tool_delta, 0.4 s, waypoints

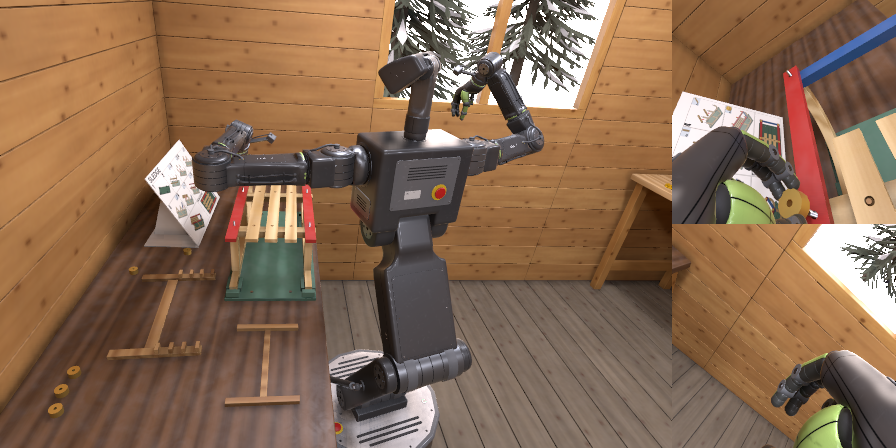R 494 352 1557, 0 100 0, -19 0 98, 34, tips 15 22 125, 24 71 126, 6 72 126, -10 40 66, -22 39 60. L -292 580 1348, -1 100 1, 35 1 -94, 19, tips 15 -28 125, 24 -62 126, 7 -61 126, -10 -43 56, -22 -42 51. Base. Camera 831, 4 48 87, 100 -7 0

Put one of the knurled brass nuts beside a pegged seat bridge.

R500500500500500500501t500500500i500500500m500500500r500500500l500500499 L499500503500500500485t501490497i498506498m500505498r500500500l500500500 B500500500
